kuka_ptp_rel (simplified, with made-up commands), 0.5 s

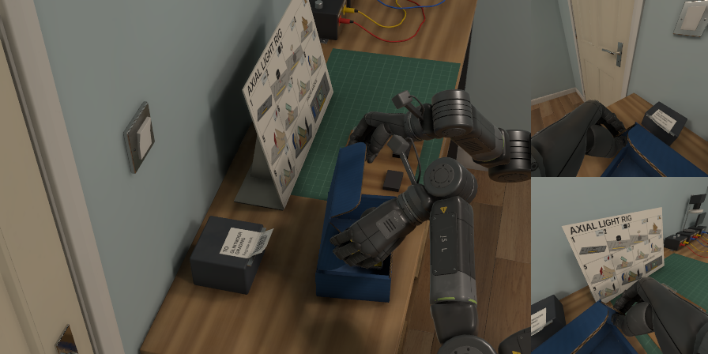R joints 60 12 -33 108 2 -106 97, 610 -108 156, 54 40 -74, 60 -80 0, 0, tips 15 40 124, 21 53 126, 4 53 126, -12 53 121, -27 50 109. L joints 78 24 -60 110 19 -115 130, 586 112 157, 61 -27 -74, -42 -91 -1, 0, tips 15 -41 124, 21 -55 126, 4 -55 125, -12 -53 121, -28 -51 109. Torso joints 202. Base. Camera 362 1162 1257, 24 -71 -66, -96 -28 -5

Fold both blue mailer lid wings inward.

R: PTP_REL {A1 -4.51, A2 0.18, A3 -2.70, A4 5.97, A5 -6.93, A6 0.21, A7 5.29}
R: SET_thumb({thumb_x 0.1, thumb_y -1.2, thumb_z -0.1})
R: SET_index({index_x 0.6, index_y -0.2, index_z -0.2})
R: SET_middle({middle_x 0.3, middle_y 0.2, middle_z 0.1})
L: PTP_REL {A1 -2.89, A2 0.80, A3 -2.51, A4 4.60, A5 -5.80, A6 2.64, A7 3.50}
L: SET_thumb({thumb_x 0.4, thumb_y 1.4, thumb_z -0.1})
L: SET_index({index_x 0.5, index_y -1.2, index_z 0.9})
L: SET_ring({ring_x -0.1, ring_y -1.7, ring_z 1.3})
